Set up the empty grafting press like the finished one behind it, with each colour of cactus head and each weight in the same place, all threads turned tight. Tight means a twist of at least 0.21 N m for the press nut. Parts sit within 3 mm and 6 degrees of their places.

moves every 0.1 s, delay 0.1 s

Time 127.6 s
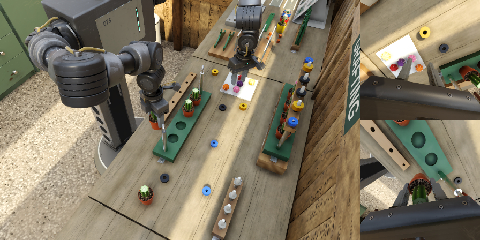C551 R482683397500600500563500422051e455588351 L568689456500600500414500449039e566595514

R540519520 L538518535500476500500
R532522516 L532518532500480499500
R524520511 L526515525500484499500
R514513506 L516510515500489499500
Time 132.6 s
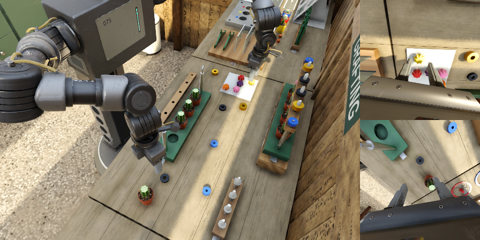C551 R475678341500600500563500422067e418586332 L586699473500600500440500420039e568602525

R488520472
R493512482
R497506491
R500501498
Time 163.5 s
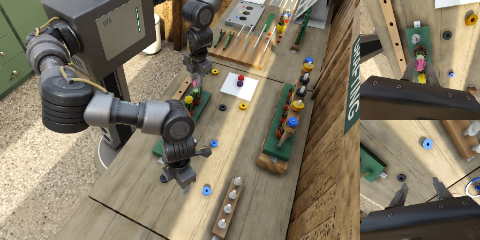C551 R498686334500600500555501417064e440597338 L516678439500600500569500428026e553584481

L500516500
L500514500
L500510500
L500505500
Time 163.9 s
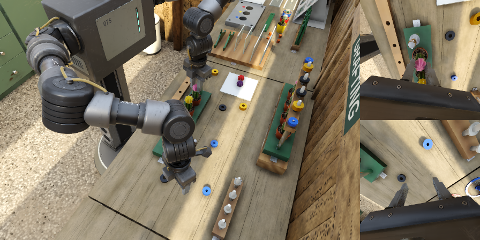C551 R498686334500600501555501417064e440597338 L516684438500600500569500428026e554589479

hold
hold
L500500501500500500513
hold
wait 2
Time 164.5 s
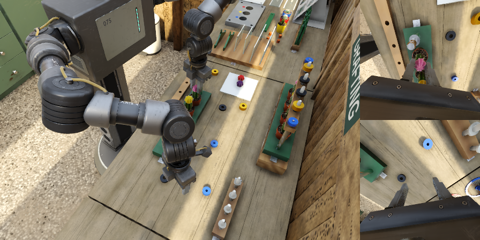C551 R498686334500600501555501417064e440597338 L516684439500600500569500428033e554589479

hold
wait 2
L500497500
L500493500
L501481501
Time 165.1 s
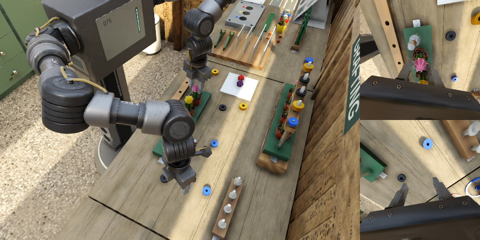C551 R498686334500600501555501417064e440597338 L516684439500600500569500428039e554588479

L503469502
L508457506e496466522
L514453511500499500500
L525459518
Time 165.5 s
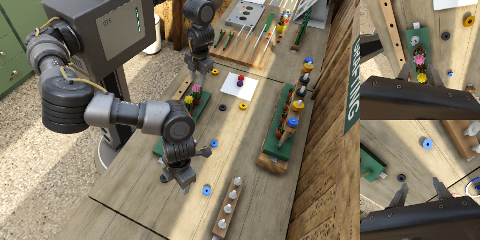C551 R498686334500600501555501417064e440596338 L518670440500600500569500428039e553576488

L534473525500499500500e504479546
L541491530500498500500e506487547
L544508532e511502543
L542522530501498500500
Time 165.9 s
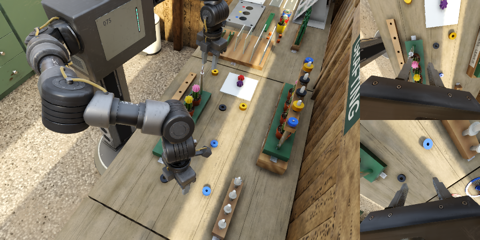C551 R498686334500600501555501417064e440596338 L533661451500600500571500430039e556572507

L540530528
L539535528500498500500
L538537527500498499500
L537537527500498499500
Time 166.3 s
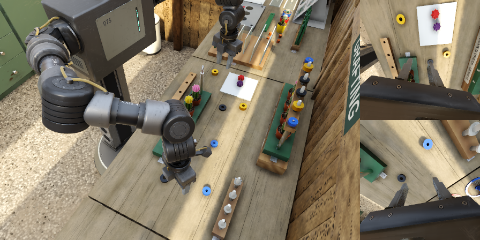C551 R498686334500600501555501417064e440596338 L550674463499600500573501431039e563584520

L537536527
L537537527500498499500
L536536526
L531531522
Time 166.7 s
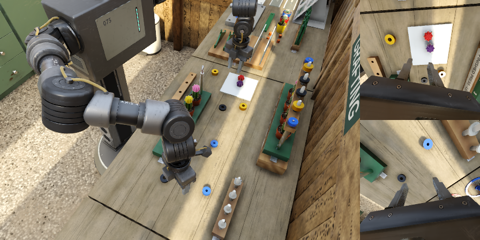C551 R498686334500600500555501417064e440596338 L565689474500600500574500433039e566596530

L525525518500499500500
L515515511
L507507505
L502502501
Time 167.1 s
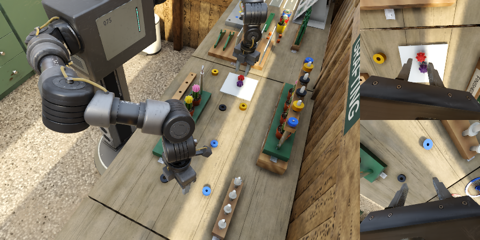C551 R498686334500600500555501417064e440596338 L574698481499600500575501434039e567601534

L501500500
hold
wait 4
L500501500
L500504500
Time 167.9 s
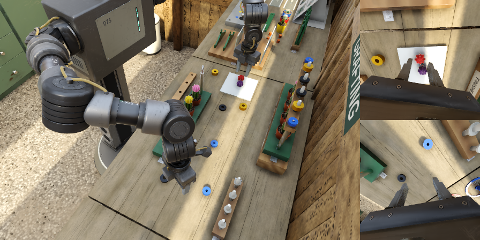C551 R498686334500600500555501417064e440596338 L575699481500600500575500434039e567601534

L499510500
L499516499
L500519499e503518500
L500518500500500500497
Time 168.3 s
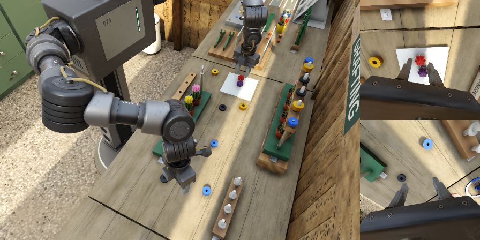C551 R498686334500600500555501417064e440596338 L574704481500600500575500434039e567606533

L500513500
L500506500
L499502500499500499497
hold
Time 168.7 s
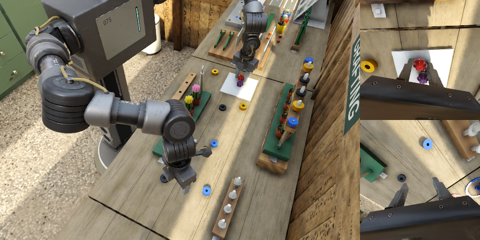C551 R498686334500600500555501417064e440596338 L575708481500600500575500434033e568609533

L500500500500500500500
L500499500500500500497
hold
L500500500500500500497
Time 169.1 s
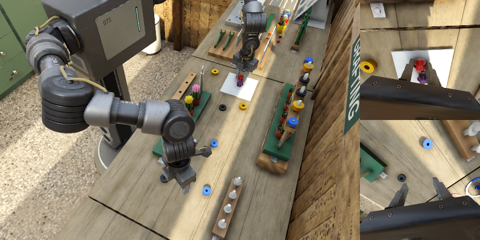C551 R498686334500600500555501417064e440596338 L574708481501600500575499434030e568609534

L500500500
hold
hold
L500497500500500500497
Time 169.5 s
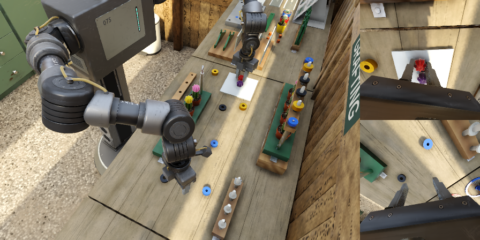C551 R498686334500600500555501417064e440596338 L574708481500600500575500434028e568609534

L500493500500500500496
L499482499500500500508
L496472496
L489464489500500500508
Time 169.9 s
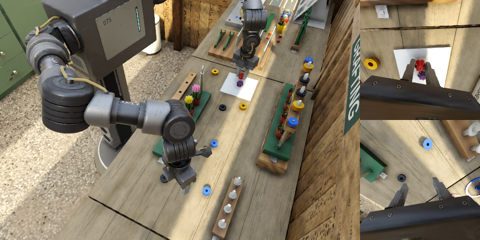C551 R498686334500600500555501417064e440596338 L574702480501600500575499434026e567605534

L481463480
L473469470e498478473
L466477463e498481463
L463482460e497485458
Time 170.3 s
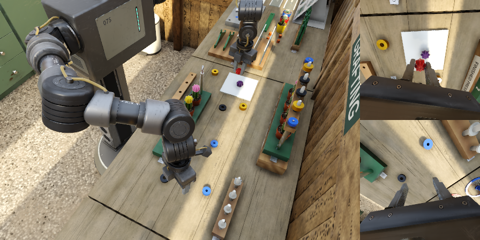C551 R498686334500600500555501417064e440596338 L563689469501600500575499434026e566596525

L463484459e495486456
L462485459
L461486459
L461488459e484481450
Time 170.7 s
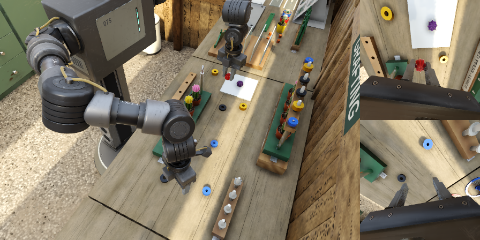C551 R498686334500600500555501417064e440596338 L548682451501600500575499434026e564591506

L461490458e480480449
L462490458e479485452
L461490459
L462491459
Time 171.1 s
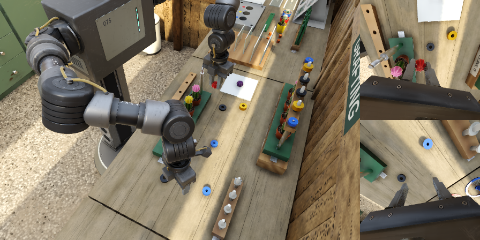C551 R498686334500600501555501417064e440597338 L532678434501600500575500434026e555585485

L462492459
L461495458
L461497458
L461498458e465501457
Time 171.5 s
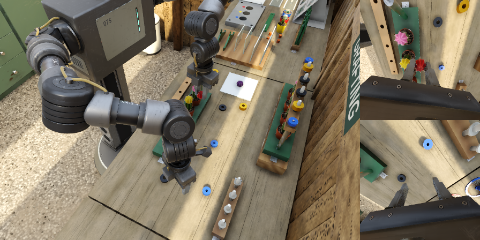C551 R498686334500600500555501417064e440597338 L516676416500600500575500434026e544585466

L461499458e462500460
L461500459e460502462
L463501460
L468501466
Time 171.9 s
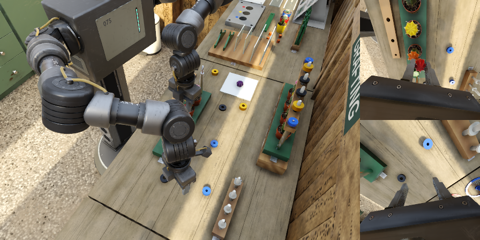C551 R498686334500600500555501417064e440596338 L500676399500600500575500434026e527585450

L475502473
L485501483
L493501492
L498500498
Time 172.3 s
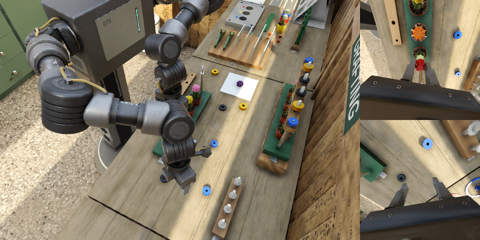C551 R498686334500600501555501417064e440597338 L492676390500600500575500434026e518587443

hold
hold
hold
hold
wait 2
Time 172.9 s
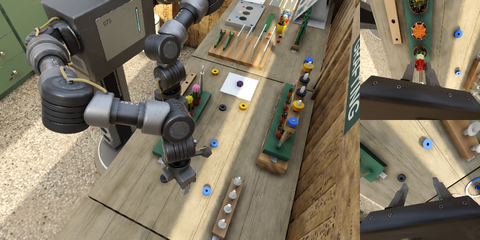C551 R498686334500600501555501417064e440597338 L492676390500600500575500434026e518587443

L501502500
L501504500
L500510501
L500514501
L500516500
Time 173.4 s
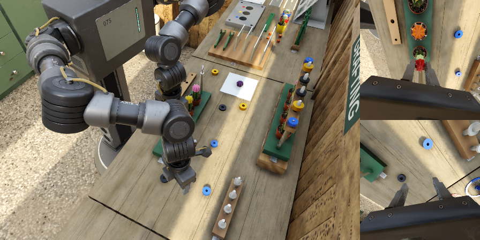C551 R498686334500600501555501417064e440597338 L492679390500600500575499434026e519590442

L500514500
L500510500
L499505501
L499502500
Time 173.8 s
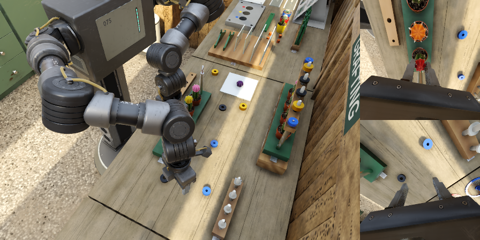C551 R498686334500600501555501417064e440597338 L492684390500600500575500434026e519593441

L500500500
hold
hold
L500500500501500500513
hold
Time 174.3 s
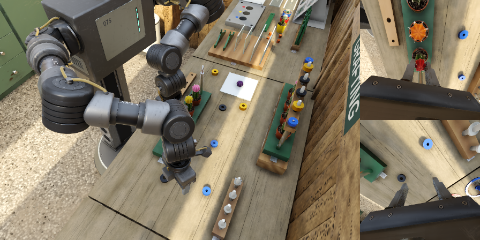C551 R498686334500600501555501417064e440597338 L492685390500600500575500434026e519593441

hold
hold
L500498501
L500496501
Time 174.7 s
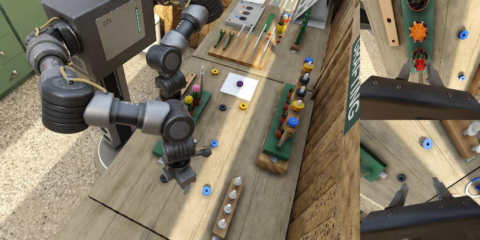C551 R498686334500600501555501417064e440597338 L492685390500600501575500434039e519593441

L500488502499499500500
L500476505e503481508
L501472516500498500500e509477514
L502475531500496500500e519480520
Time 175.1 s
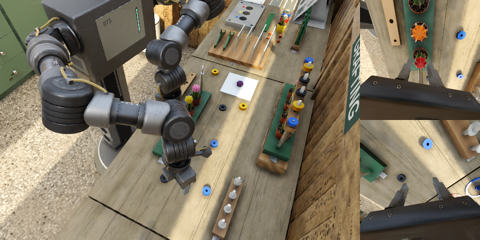C551 R498686334500600501555501417064e440597338 L492678392501600500576499435039e521587444

L502486546501494500515e529488525
L503498554500493501500e533494527
L504506557500493501500e529491528
L503509559501493500500e525492526
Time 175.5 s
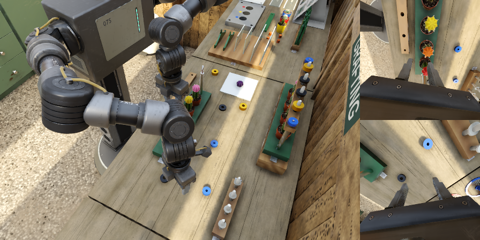C551 R498686334500600501555501417064e440596338 L493673411500600499581499441050e533582456

L502514558501493500500e523501522
L502522555501493500500e524512517
L503531550501493501500e520522510
L502539542501494501500e516530503
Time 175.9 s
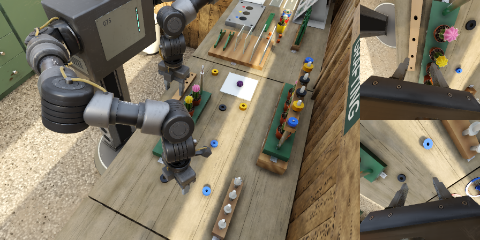C551 R498686334500600501555501417064e440596338 L494681434501600500586499450054e542586463

L501541535501496500500
L501536528500497500500
L501525519500498500500
L500515510
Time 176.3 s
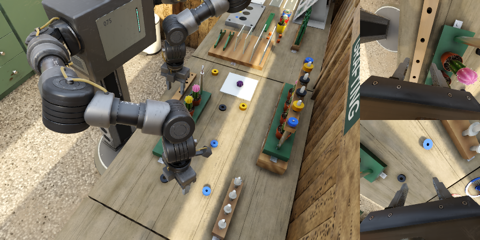C551 R498686334500600501555501417064e440597338 L495696448500600500589500455054e546599463

L500507504
hold
hold
hold
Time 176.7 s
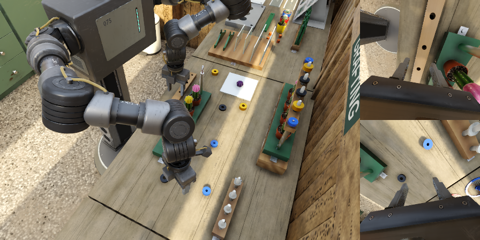C551 R498686334500600501555501417064e440597338 L495699449500600500589500455054e546601462

hold
hold
L500502500
L500505500
L500512501
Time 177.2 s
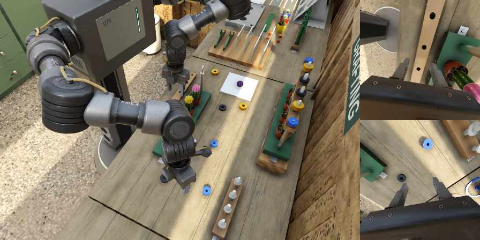C551 R498686334500600501555501417064e440597338 L495700449500600500589500455054e547602462

L499518501
L499522500
L500522500
L500515500
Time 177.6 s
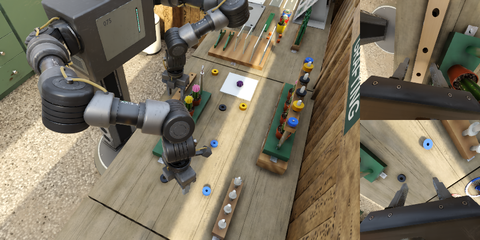C551 R498686334500600500555501417064e440597338 L494708449500600500589500455054e547611461

L500508500
hold
hold
hold
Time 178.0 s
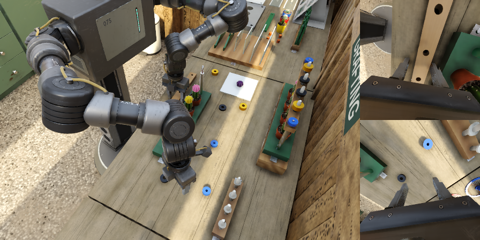C551 R498686334500600500555501417064e440597338 L494710449500600500589500455054e547613461

L500499500500499500460
L500500500500499500460
L500500500500500500460
L500500501500500500460
hold
